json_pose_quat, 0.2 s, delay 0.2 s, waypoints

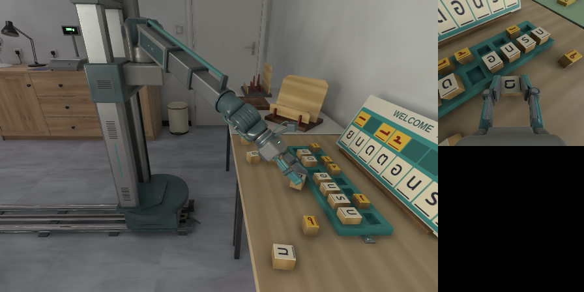R 627 -660 46, 67 -44 -60, -56 -83 0, 39. Base. Camera 372 -1203 421, 3 89 -46, 100 -3 1
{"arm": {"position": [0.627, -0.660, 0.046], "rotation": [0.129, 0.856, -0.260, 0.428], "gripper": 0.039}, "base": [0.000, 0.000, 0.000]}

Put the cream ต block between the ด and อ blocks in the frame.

{"arm": {"position": [0.637, -0.654, 0.095], "rotation": [0.152, 0.815, -0.281, 0.483], "gripper": 0.000}}
